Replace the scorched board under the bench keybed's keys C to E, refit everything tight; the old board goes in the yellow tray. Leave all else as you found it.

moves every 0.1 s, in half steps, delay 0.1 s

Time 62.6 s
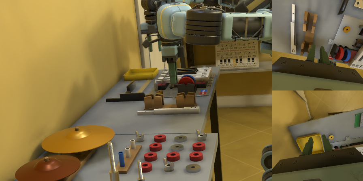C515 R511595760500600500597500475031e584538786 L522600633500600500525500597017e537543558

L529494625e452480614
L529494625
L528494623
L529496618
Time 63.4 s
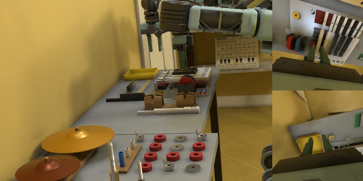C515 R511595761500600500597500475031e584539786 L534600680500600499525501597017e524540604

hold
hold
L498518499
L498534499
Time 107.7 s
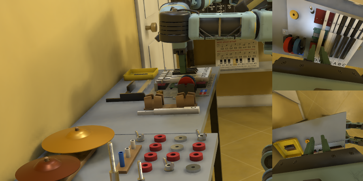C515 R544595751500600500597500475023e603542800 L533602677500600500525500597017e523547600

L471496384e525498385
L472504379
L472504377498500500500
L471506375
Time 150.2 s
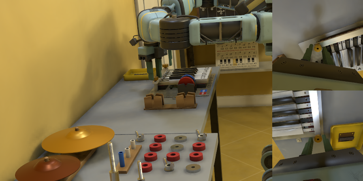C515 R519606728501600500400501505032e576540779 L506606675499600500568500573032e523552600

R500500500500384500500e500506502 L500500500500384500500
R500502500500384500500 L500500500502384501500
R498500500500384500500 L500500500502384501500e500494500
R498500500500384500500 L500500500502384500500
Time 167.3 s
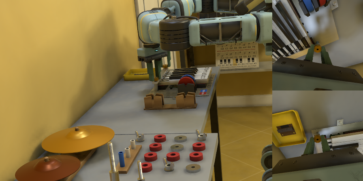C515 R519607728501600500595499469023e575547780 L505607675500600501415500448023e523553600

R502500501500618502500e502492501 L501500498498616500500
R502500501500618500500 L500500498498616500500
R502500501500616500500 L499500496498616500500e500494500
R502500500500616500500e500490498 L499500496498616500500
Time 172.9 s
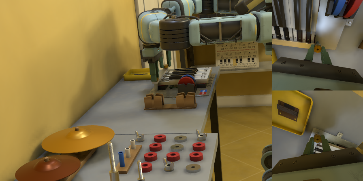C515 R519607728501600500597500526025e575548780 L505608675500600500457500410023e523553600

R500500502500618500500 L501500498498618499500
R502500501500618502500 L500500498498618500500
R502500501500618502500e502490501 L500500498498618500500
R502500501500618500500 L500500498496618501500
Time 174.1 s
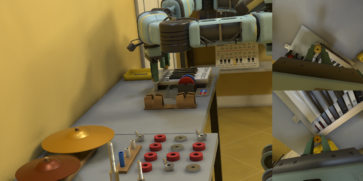C515 R519608728500600500420500440025e576544780 L506608675500600500506500600023e523555600

R503500497498588500500 L500500498498590500500
R503500497498572500500 L500500498498574500500
R503500497498562500500 L500500498498562500500
R501500498498554500500 L500500498498554500500
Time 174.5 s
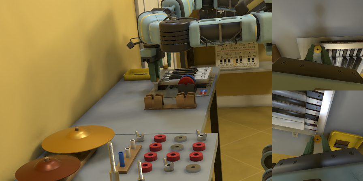C515 R519608728500600500401500488025e576543779 L506608675500600500554500584023e523554600

R501500498500544500500 L500500498498548500500
R501500498500526500500 L500500498500530500500
hold
hold
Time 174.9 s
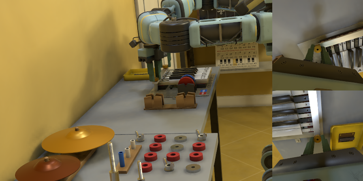C515 R519608728500600501401500514025e576542779 L505608675500600500574500568024e523554600

R501500498498502500500 L500500498498504500500
R501500498498508500500
R501500498500532500500e499490496
R501500498500556500500
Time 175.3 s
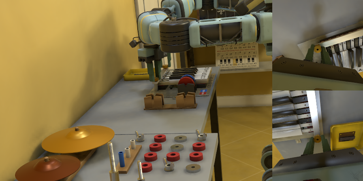C515 R519608728500600500402500519025e576542779 L505608675500600500574500567024e523554600

R501500498500544500500
hold
hold
hold
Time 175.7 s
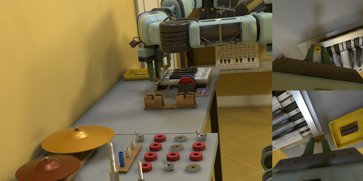C515 R519608728500600500409500542024e576541779 L505608675500600500574500567024e523555600

R502500500500498500510
R502500500500490500508
R502500500500450500500
R500500500500408500500
R500500498500388500500
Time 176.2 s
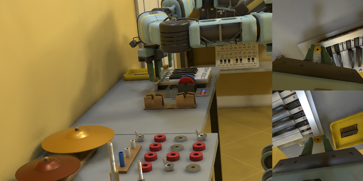C515 R519608728500600500404500528032e576541779 L505608675500600500575500567024e523555600

R500500498500384500500e498504499
R500500500502384500500
R500500500502384500500
R500502500500384498500
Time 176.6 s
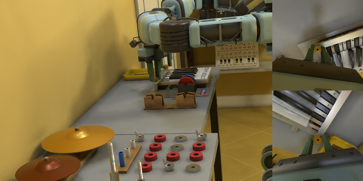C515 R519607728500600500416500446032e576543779 L505608675500600500575500567024e523554600

R498500500500384500500
R500500500500384500500e500506502
R500500500500384500500
R500500500500384500500
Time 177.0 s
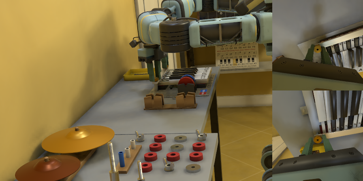C515 R519608728500600500498500400032e576546780 L505608675500600500575500566024e523555600

R500500500500384500500e500500500
R500500500500382500500
R500498498500382500500
R500502500502384500500
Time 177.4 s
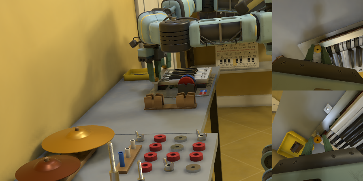C515 R519608728500600500568500427032e576546780 L505608675500600500575500566024e523554600

R500500500502384500500
R500500500500384500500
R500500500500384500500e500498500
R500500500500384500500
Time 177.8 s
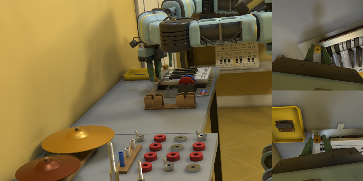C515 R519608728500600500600500505032e576548780 L505608675500600500575500566024e523554600

R500498498500384500500
R500500500500384498500
R500500500502384500500
R500500498502382500500
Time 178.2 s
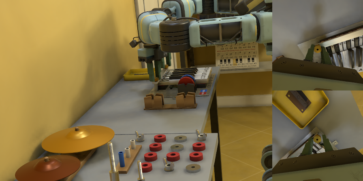C515 R519608728500600500561500579032e576549780 L505608675500600500575500566024e523554600

R500500498500390500500e500498500
R500502500500432500500
R500500502500476500500
hold
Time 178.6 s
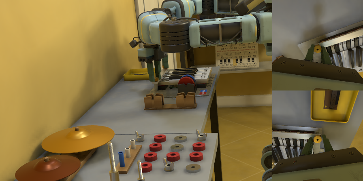C515 R519608728500600500493500600032e576549780 L505608675500600500575500566024e523554600

hold
R500500498500502500482
R500500498500510500500
R500500498500546500500
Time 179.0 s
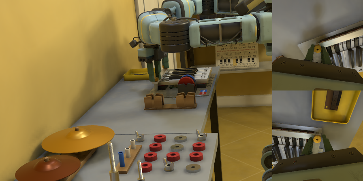C515 R519608728500600500492500600024e576549780 L505608675500600500575500566024e523554600

R500500500500580500500
R500500500500562500500
R500500500500526500500
hold
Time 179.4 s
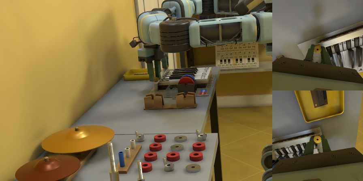C515 R519608728500600500531500595024e575550780 L505608675500600500575500566024e523554600

hold
L500500500500500500500
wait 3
R500500500500502500516 L500500500500500500517
hold
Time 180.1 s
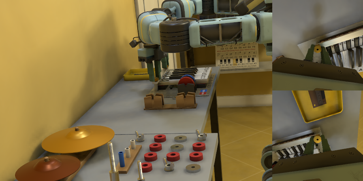C515 R519608728500600500532500595026e576550780 L505608675500600500575500566024e523554600

hold
hold
R500498500 L500498500
R500480500 L500480500
R502456501500500500540 L501456498500500500540
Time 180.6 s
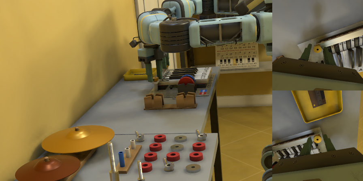C515 R519608728500600500532500595040e576549780 L505608675500600500575500566040e523554600

R514428509500500500540 L509430486500500500540
R529410518500500500540 L520410471500500500540
R540404523500500500540 L527404459500500500540
R548410528500500500533 L530410454500500500540
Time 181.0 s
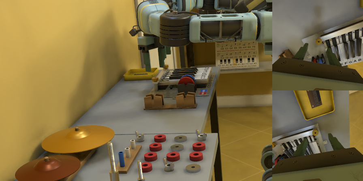C515 R523591731500600500532500595084e580541784 L508591670500600500575500566078e524545595

R541430525e534466523 L523430460
R529452518e524472513 L516452472
R514474509 L509474486
hold
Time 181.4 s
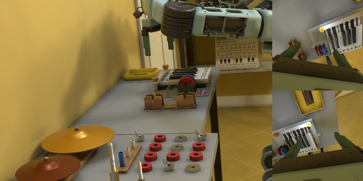C515 R531578735499600500532500595110e586536787 L512578663500600500575500566110e525541590

L500500500
hold
R500500500
hold
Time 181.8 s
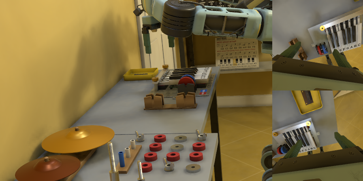C515 R531577735500600500532500595110e586536788 L513577662500600500575500566110e525540589

hold
hold
hold
hold
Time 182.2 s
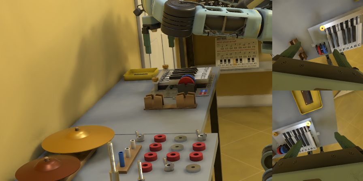C515 R531577735500600500532500595110e586536788 L513577663500600500575500566110e525540589

hold
hold
hold
hold
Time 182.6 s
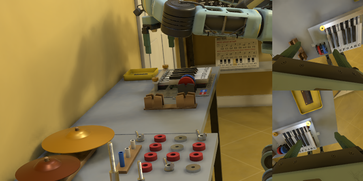C515 R531577735500600500532500595110e586536788 L513577663500600500575500566110e525540589

done
